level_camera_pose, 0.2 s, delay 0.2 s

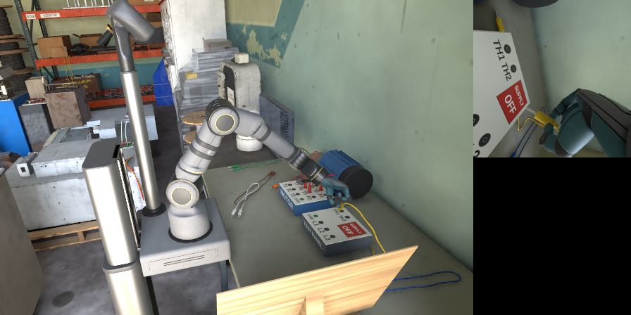R 315 613 918, 17 78 -61, 98 -5 21, 1, tips 15 29 90, 16 47 92, 5 38 53. Base. Camera 764, -2 41 91, 100 6 0
R579653480517578439598495521001t500500500i500500500m500500500 B500500500

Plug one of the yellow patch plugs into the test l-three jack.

R573662469521567429597495524000t503516492i504485490m500501500
